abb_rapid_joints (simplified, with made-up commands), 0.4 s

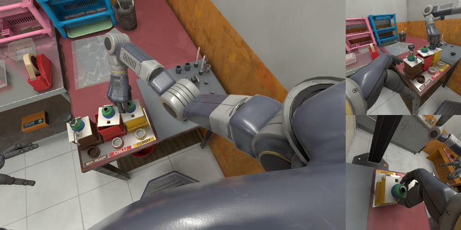R joints -19 56 -5 31 34 -110 -125, 478 24 155, 0 0 -100, -88 48 0, 36, tips 15 19 124, 24 71 125, 6 71 125, -10 40 66, -21 39 59. L joints 97 23 -45 80 79 -102 -50, 350 375 191, 4 -61 -79, -92 28 -26, 96, tips 15 12 123, 21 -106 124, 4 -106 125, -13 -107 122, -28 -104 102. Torso joints 698. Base. Head -22 64. Camera 91 -20 763, 40 -16 -90, -37 -93 0
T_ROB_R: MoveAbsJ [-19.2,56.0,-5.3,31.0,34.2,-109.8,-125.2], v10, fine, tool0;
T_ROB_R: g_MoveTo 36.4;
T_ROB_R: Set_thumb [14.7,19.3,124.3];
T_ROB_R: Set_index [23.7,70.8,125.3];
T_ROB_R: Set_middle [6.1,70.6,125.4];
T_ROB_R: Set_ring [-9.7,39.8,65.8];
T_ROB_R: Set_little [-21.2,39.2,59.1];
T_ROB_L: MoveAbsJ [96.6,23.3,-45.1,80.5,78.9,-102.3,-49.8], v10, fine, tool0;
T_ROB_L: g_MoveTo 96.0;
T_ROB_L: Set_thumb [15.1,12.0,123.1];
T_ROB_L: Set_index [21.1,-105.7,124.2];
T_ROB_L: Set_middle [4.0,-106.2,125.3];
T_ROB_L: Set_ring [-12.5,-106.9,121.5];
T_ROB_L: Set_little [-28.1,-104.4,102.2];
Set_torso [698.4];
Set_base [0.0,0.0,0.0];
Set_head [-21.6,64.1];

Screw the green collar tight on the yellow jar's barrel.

T_ROB_R: MoveAbsJ [-21.4,35.9,9.6,64.8,31.9,-97.3,-82.7], v400, fine, tool0;
T_ROB_R: g_MoveTo 20.7;
T_ROB_R: Set_thumb [16.5,30.0,123.4];
T_ROB_R: Set_index [22.8,64.9,124.6];
T_ROB_R: Set_middle [6.1,66.6,124.1];
T_ROB_R: Set_ring [-9.7,39.7,60.5];
T_ROB_R: Set_little [-20.2,39.2,55.1];
T_ROB_L: MoveAbsJ [96.6,23.3,-45.1,80.4,78.9,-102.3,-49.8], v10, fine, tool0;
